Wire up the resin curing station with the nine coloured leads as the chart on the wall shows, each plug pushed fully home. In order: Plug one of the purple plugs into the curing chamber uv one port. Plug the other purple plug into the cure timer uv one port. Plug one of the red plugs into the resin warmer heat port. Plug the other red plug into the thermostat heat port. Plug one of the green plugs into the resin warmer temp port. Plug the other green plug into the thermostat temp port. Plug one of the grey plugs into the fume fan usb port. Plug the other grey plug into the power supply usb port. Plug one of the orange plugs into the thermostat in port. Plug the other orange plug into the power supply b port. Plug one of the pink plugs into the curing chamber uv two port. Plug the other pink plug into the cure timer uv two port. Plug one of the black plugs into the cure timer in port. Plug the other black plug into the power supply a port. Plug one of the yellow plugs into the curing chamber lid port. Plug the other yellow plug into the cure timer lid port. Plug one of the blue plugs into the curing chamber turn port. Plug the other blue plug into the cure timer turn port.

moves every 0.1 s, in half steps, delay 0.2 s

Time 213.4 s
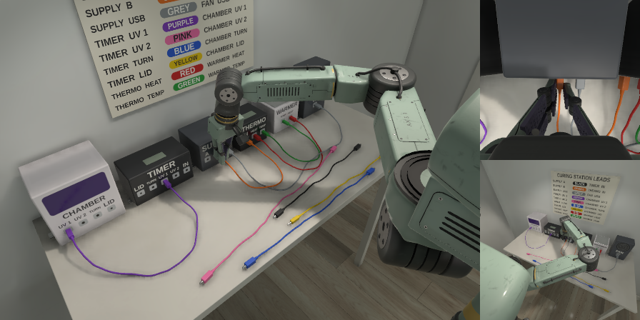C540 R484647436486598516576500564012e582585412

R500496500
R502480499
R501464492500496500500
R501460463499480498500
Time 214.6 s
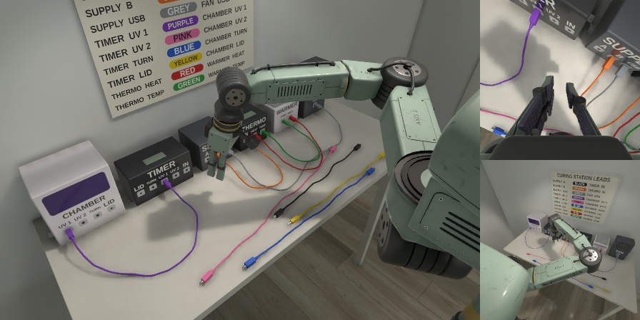C540 R483637406480598507531499595022e586582411

R491502399500442500500e469508507
R492502404499444498500e465508507
R492506404497442500500e457514507
R491508402497440500500e452512507
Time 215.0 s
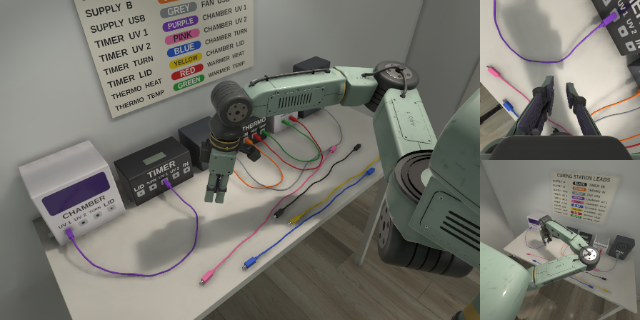C540 R482637387479598499493499600022e581584412

R491508402500442500500
R493510401500444500500
R493514398500444500500
R493514411499458498500
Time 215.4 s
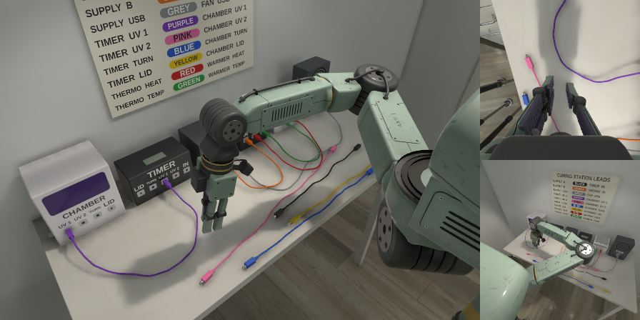C540 R480638364482598489447500585022e570586413

R494512425497472500500
R496508457498486501500e469500497
R499502486
hold
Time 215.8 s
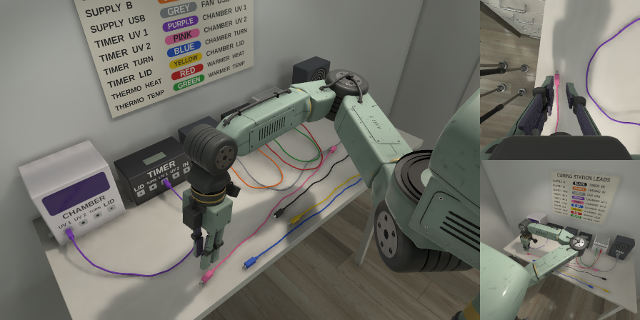C540 R479641345487598484423500564022e555589413

hold
hold
hold
R509526511500504500500
R515550522500506500500
